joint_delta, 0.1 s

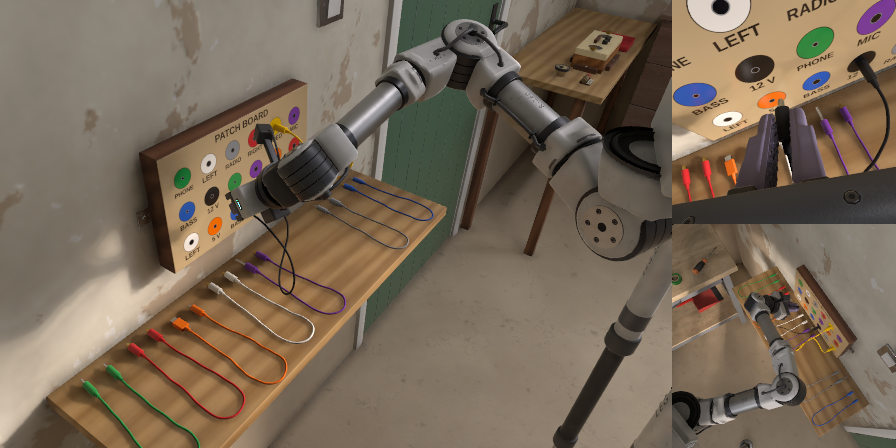R joints 38 110 -97 114 -122 86 -74, 817 72 1058, 67 -32 -67, -43 -90 0, 11. Torso joints 688. Base. Camera 417 737 1608, 26 -75 -61, -93 -36 5

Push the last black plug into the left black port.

R539497495518448409433489 B500500500
